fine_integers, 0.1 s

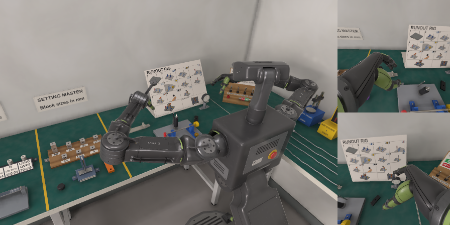R 501 -232 201, 17 62 -76, 96 -27 0, 96, tips 15 -12 123, 23 102 126, 6 106 126, -10 40 66, -21 39 59. L 498 217 205, 16 -61 -77, -97 -25 -1, 40, tips 15 -19 124, 23 -74 125, 6 -74 125, -10 -40 66, -21 -39 60. Base. Camera -450 647 882, 71 -41 -57, -49 -87 2
50122,-23168,20064,-20778,-15811,-7641,9600,1468,-1228,12287,2329,10161,12561,613,10604,12574,-962,3996,6582,-2104,3860,5906,49806,21745,20505,20720,-16153,7463,4021,1512,-1916,12419,2341,-7426,12508,648,-7448,12491,-984,-3991,6596,-2145,-3856,5973,0,0,0

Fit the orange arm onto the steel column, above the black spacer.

50113,-22940,20127,-20800,-15835,-7629,9600,1465,-1255,12331,2356,10627,12371,606,10609,12569,-967,3987,6581,-2074,3865,5909,49791,21978,20454,20712,-16145,7472,4061,1473,-1866,12415,2336,-7411,12506,643,-7506,12501,-990,-4036,6568,-2100,-3908,5929,1,2250,-1
